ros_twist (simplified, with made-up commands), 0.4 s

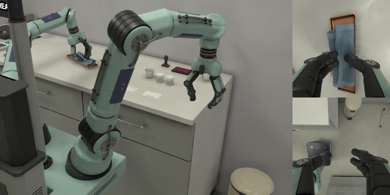R 385 -475 182, 0 0 -100, -5 -100 0, 58, tips 0 -41 177, 15 39 178, -15 39 178. L 769 459 37, 26 -10 -96, -91 32 -28, 15, tips 0 19 177, 15 -18 178, -15 -18 178. Camera -684 -843 766, 77 44 -46, 51 -86 2

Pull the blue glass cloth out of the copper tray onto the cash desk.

right_twist: {linear: {x: 0.000, y: 0.000, z: 0.000}, angular: {x: 0.00, y: 0.00, z: 0.00}}
right_gripper: {position: 0.058}
right_thumb: {thumb_x: 0.000, thumb_y: 0.000, thumb_z: 0.000}
right_index: {index_x: 0.000, index_y: 0.000, index_z: 0.000}
right_middle: {middle_x: 0.000, middle_y: 0.000, middle_z: 0.000}
left_twist: {linear: {x: 0.000, y: 0.001, z: -0.002}, angular: {x: -0.03, y: -0.11, z: 0.00}}
left_gripper: {position: 0.017}
left_thumb: {thumb_x: 0.000, thumb_y: 0.004, thumb_z: 0.000}
left_index: {index_x: 0.000, index_y: -0.004, index_z: 0.000}
left_middle: {middle_x: 0.000, middle_y: -0.004, middle_z: 0.000}
